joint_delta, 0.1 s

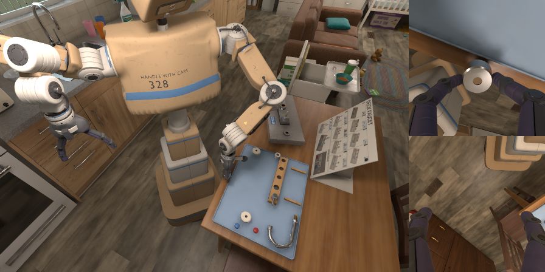R joints 150 49 -128 128 -77 35 69, 295 -338 1163, 0 0 -100, 0 100 0, 126, tips 0 -74 146, 0 74 147. L joints 70 13 -109 85 -64 -18 -39, 330 146 804, 0 0 -100, 94 -35 0, 39, tips 0 29 145, 0 -26 146. Torso joints 594. Base. Camera 772 -101 1663, -62 20 -76, 33 94 -2

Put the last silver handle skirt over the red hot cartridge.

R497498498495501498496500t500500500i500500500 L500498500495501503497485t500481494i500527490 B456516501
